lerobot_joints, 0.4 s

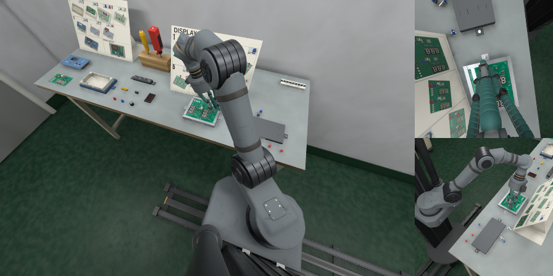R joints -43 -5 38 80 -45 96 85, 461 308 52, 1 -40 -92, -87 -45 19, 19. Torso joints 621. Base. Camera 0 190 635, 44 16 -88, 33 -94 0
{"j1.pos": -43.4, "j2.pos": -4.8, "j3.pos": 38.3, "j4.pos": 80.0, "j5.pos": -45.2, "j6.pos": 95.9, "j7.pos": 85.0, "grip.pos": 15, "t1.pos": 620.8, "forward.pos": 0.0, "left.pos": 0.0, "turn_left.pos": 0.0}

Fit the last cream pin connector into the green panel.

{"j1.pos": -43.5, "j2.pos": -4.9, "j3.pos": 38.7, "j4.pos": 80.8, "j5.pos": -44.5, "j6.pos": 94.4, "j7.pos": 86.1, "grip.pos": 12, "t1.pos": 620.8, "forward.pos": 0.0, "left.pos": 0.0, "turn_left.pos": 0.0}
